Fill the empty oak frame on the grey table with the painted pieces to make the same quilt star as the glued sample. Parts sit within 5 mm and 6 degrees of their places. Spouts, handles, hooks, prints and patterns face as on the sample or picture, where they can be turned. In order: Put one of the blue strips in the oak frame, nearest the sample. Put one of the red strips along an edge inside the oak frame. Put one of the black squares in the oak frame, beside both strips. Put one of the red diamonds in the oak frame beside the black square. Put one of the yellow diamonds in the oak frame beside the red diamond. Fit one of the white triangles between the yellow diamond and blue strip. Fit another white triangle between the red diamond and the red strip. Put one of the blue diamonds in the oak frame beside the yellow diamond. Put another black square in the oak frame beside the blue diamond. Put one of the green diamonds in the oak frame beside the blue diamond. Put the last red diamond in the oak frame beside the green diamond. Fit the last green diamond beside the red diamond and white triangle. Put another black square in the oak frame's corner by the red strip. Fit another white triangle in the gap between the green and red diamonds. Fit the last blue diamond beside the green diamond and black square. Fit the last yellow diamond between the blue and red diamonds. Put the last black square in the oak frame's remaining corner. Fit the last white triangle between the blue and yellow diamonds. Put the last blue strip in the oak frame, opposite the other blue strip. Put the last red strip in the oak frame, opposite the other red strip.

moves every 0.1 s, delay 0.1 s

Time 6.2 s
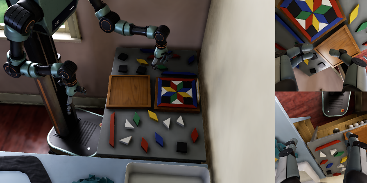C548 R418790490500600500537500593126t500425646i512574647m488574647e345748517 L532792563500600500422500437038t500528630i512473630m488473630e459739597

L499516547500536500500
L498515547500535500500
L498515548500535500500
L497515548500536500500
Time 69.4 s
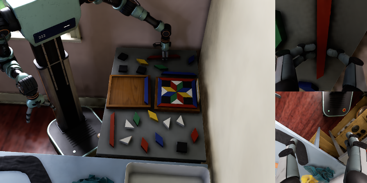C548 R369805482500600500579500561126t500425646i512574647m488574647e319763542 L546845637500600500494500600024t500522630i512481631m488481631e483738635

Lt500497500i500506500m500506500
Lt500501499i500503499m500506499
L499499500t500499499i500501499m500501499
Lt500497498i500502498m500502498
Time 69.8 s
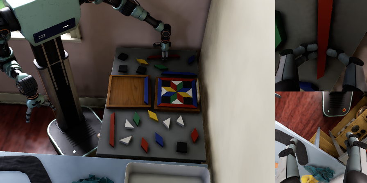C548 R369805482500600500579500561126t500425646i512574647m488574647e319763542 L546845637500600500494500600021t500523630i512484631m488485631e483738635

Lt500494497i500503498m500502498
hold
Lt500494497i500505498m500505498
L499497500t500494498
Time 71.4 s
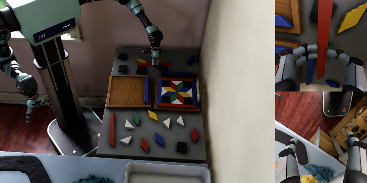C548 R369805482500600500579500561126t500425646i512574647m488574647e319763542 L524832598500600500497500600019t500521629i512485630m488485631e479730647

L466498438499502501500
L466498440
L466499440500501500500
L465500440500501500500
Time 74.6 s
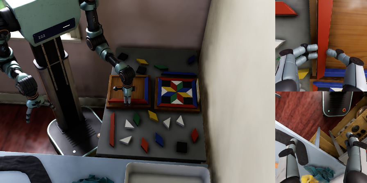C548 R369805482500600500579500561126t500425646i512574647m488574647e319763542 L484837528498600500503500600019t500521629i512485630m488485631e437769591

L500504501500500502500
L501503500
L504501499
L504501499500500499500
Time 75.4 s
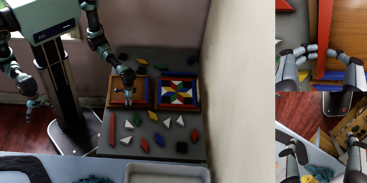C548 R368805482500600500579500561126t500425646i512574647m488574647e319763542 L485841528500600500503500600019t500521629i512485630m488485631e438769590

L499499499
hold
hold
hold
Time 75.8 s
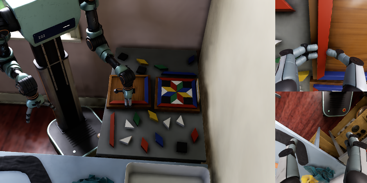C548 R368805482500600500579500561126t500425646i512574647m488574647e319763542 L485841527500600500503500600019t500521629i512485630m488485631e437769589

Lt500496498i500502499m500503499
L499500501t500499500i500501500m500501500
Lt500501500i500499500m500499500
Lt500503500i500497500m500497500
Lt500504500i500496500m500496500
L500497501t500506501i500492500m500492500
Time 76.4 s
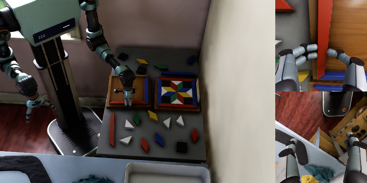C548 R368805482500600500579500561126t500425646i512574647m488574647e319763542 L485841527500600500503500600024t500524630i512482631m488482631e437769589

L500489501t500512502i500485501m500485501
L500483501t500513507i500480509m500480509
L502483505t500511508i500484509m500484509
L506487511500498500500i500491507
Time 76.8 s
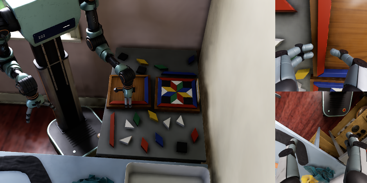C548 R368805482500600500579500561126t500425646i512574647m488574647e319763542 L485837527500600500503500600052t500535634i512466636m488466636e437769590

L514492523500496500500
L522496535500494500500
L530497547500492500500
L534497554500491500500
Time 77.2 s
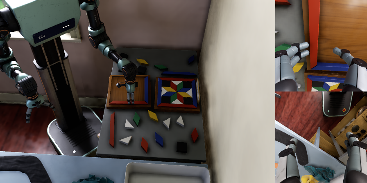C548 R368805482500600500579500561126t500425646i512574647m488574647e319763542 L492834538500600500497500600062t500539639i512461640m488460640e446768604

L535497556500490500500
L536498558500490500500t500501500
L535498556499490500500
L536498557500490500500
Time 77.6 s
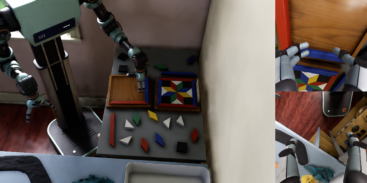C548 R369805482500600500579500561126t500425646i512574647m488574647e319763542 L507833561500600500483500599062t500540639i512461640m488460640e462757626

L535498556500490500500
L535499555500490500500
L536500557500490500500
L536500557500490500500
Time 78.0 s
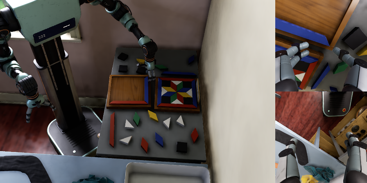C548 R369805482500600500579500561126t500425646i512574647m488574647e319763542 L522833583500600500469500595062t500540639i512461640m488460640e475741640

L535500556500490500500
L535500555500491500500
L535501556500491500500
L534501555500490499500
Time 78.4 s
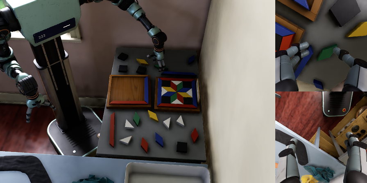C548 R369805482500600500579500561126t500425646i512574647m488574647e319763542 L537833606499600500456500590062t500540639i512461640m488460640e482731643

L531501550500491499500
L526500541501493499500
L518500530501495500500
L510500518501497500500
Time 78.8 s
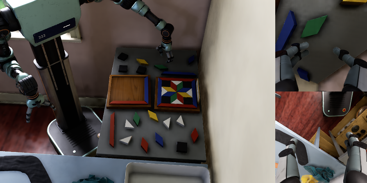C548 R369805482500600500579500561126t500425646i512574647m488574647e319763541 L549834625500600500446500584062t500540639i512461640m488460640e485731640

L504500508500498500500
L501499503
hold
hold
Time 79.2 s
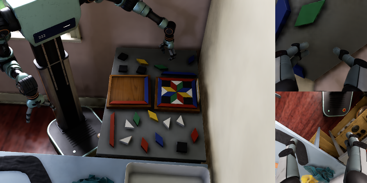C548 R369805482500600500579500561126t500425646i512574647m488574647e319763541 L552834629500600499444500583062t500540639i512461640m488460640e486732638

hold
hold
L498499499
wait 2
L499498499
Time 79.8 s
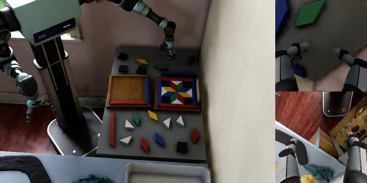C548 R369805482500600500579500561126t500425646i512574647m488574647e319763542 L551834629500600500444500583062t500540639i512461640m488460640e486732638

hold
hold
B502499496
B506497484
B513493466
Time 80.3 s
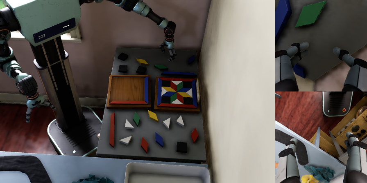C548 R367805482500600500580500560126t500425646i512574647m488574647e319763541 L552834625500600499445500584062t500540639i512461640m488460640e487732636

B520490450
B525487437
B527486430
B527485429
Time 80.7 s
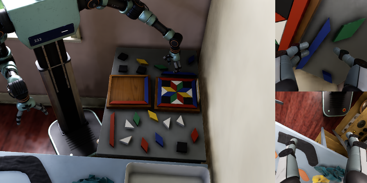C548 R354805474500600500589500545126t500425646i512574647m488574647e316763541 L561834585500600499460500592062t500540639i512461640m488460640e498731607

B525487436
B522489444
B516492459
B509495476
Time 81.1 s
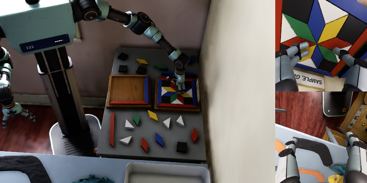C548 R340805468500600500595500531126t500425646i512574647m488574647e313763541 L562834545500600500475500597062t500540639i512461640m488460640e503732577

B504499487
B507504484
B515507468
B524510451
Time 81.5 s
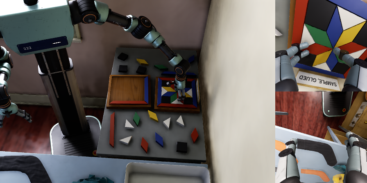C548 R337804470500600500597500525126t500425646i512574647m488574647e315763542 L563834533500600499481501598062t500540639i512461640m488460640e507732566

B530511438
B534512431
B535512428
B532512432
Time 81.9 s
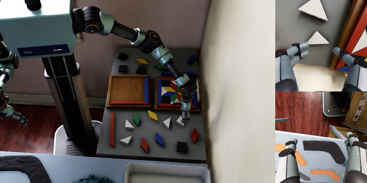C548 R332805465500600500600500507126t500425646i512574647m488574647e323763543 L565835486499600500499500600062t500540639i512461640m488460640e515732531

L498497503 B527510441
B521508455
B513505470
hold
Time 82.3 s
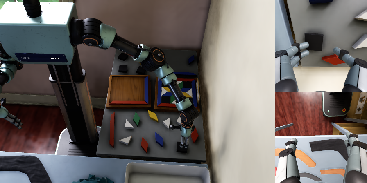C548 R326805465500600500600500493126t500425646i512574647m488574647e328763543 L560834453500600500513500599062t500540639i512461640m488460640e518731505

hold
hold
hold
hold
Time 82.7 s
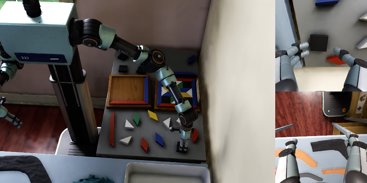C548 R326805466500600500600500493126t500425646i512574647m488574647e328763543 L560834454500600500513500599062t500540639i512461640m488460640e518731505

hold
hold
hold
hold
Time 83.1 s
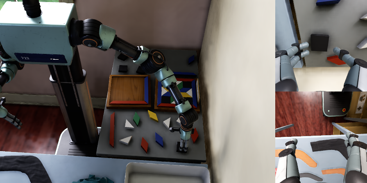C548 R326805465500600500600500493126t500425646i512574647m488574647e328763543 L560834453500600500513500599062t500540639i512461640m488460640e518732504

hold
hold
hold
L499508497
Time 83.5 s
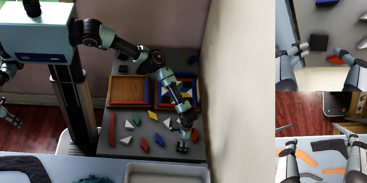C548 R326805465500600500600500493126t500425646i512574647m488574647e328763543 L560834453500600500513500599062t500540639i512461640m488460640e518732504

L499517495500501499500
L498523497
L499521499
L498514500
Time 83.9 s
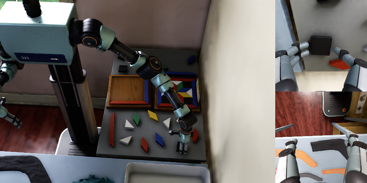C548 R326805465500600500600500493126t500425646i512574647m488574647e328763543 L560842452500600500514500599062t500540639i512461640m488460640e512739497

hold
L499500501
hold
hold
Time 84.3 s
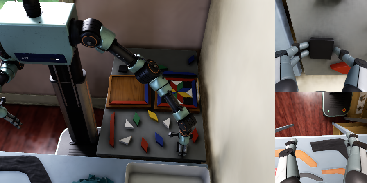C548 R326805465500600500600500493126t500425646i512574647m488574647e328763543 L560844452500600500514500599062t500540639i512461640m488460640e511740496

hold
Lt500498498i500504494m500505494
Lt500495493i500505493m500505493
Li500505493m500505493
Li500505495m500504495
Lt500500502i500501500m500501500
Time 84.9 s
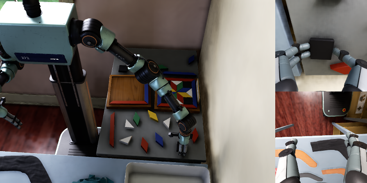C548 R326805465500600500600500493126t500425646i512574647m488574647e328763543 L560844452500600500514500599054t500536633i512466633m488466633e511740496

Lt500499505i500501501m500502501
Lt500495504i500502502m500503502
Lt500494501i500504500m500504500
L500497501t500494499i500505497m500505497
